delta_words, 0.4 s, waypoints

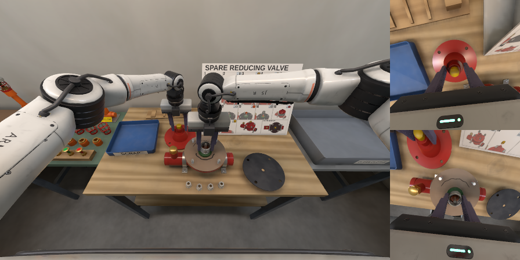R 42 433 298, 0 100 0, 100 0 0, 40. L -80 495 460, 0 100 0, 100 0 0, 55. Base. Head 0 48. Camera 565, 0 74 67, 100 0 0

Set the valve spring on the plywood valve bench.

R up 4 tipaway 0 close 5 L left 2 up 2 near 2 tipaway 0 B500500500 E499500
